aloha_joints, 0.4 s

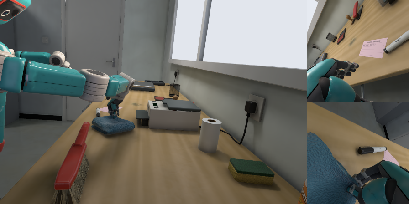R joints 85 20 -79 49 100 -75 -59, 444 -78 31, -2 -18 -98, 11 98 -18, 0, tips 10 26 81, 14 34 83, 3 33 82, -10 35 81, -20 36 73. L joints 94 59 -84 96 72 -57 27, 439 190 103, 6 -1 -100, -97 25 -6, 63, tips 10 8 81, 14 -68 82, 3 -70 83, -9 -70 81, -18 -67 68. Torso joints 325. Camera -61 -677 287, 77 60 -22, 63 -77 9
[1.639, 1.022, -1.473, 1.681, 1.254, -1.001, 0.479, 1.00, 0.010, 0.008, 0.081, 0.014, -0.068, 0.082, 0.003, -0.070, 0.083, -0.009, -0.070, 0.081, -0.018, -0.067, 0.068, 1.486, 0.355, -1.376, 0.851, 1.750, -1.300, -1.035, 0.00, 0.010, 0.026, 0.081, 0.014, 0.034, 0.083, 0.003, 0.033, 0.082, -0.010, 0.035, 0.081, -0.020, 0.036, 0.073, 0.325]

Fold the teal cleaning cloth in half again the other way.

[1.639, 1.022, -1.473, 1.681, 1.254, -1.001, 0.479, 1.00, 0.010, 0.007, 0.081, 0.014, -0.070, 0.082, 0.003, -0.070, 0.083, -0.008, -0.070, 0.080, -0.018, -0.067, 0.068, 1.490, 0.333, -1.375, 0.842, 1.745, -1.299, -1.023, 0.57, 0.010, 0.008, 0.082, 0.014, 0.053, 0.083, 0.003, 0.054, 0.083, -0.008, 0.053, 0.080, -0.019, 0.053, 0.073, 0.325]
